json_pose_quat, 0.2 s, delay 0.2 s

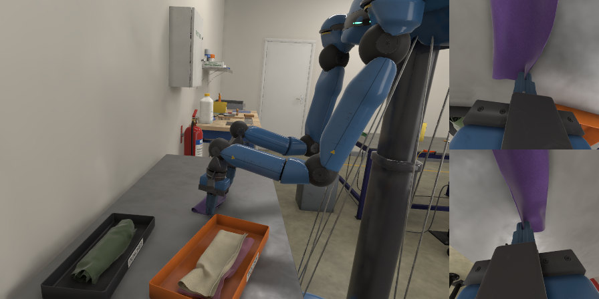R 463 -131 47, 12 -2 -99, 98 -18 12, 3. L 514 97 19, 10 -3 -99, -96 25 -10, 3. Base. Camera 414 1003 469, 7 -97 -24, -100 -8 5
{"right": {"position": [0.463, -0.131, 0.047], "rotation": [0.044, 0.767, 0.639, 0.038], "gripper": 0.003}, "left": {"position": [0.514, 0.097, 0.019], "rotation": [0.031, -0.610, 0.791, -0.042], "gripper": 0.003}, "base": [0.000, 0.000, 0.000]}

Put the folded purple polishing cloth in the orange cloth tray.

{"right": {"position": [0.465, -0.131, 0.051], "rotation": [0.051, 0.770, 0.635, 0.041], "gripper": 0.005}, "left": {"position": [0.514, 0.097, 0.039], "rotation": [0.036, -0.609, 0.791, -0.045], "gripper": 0.000}}
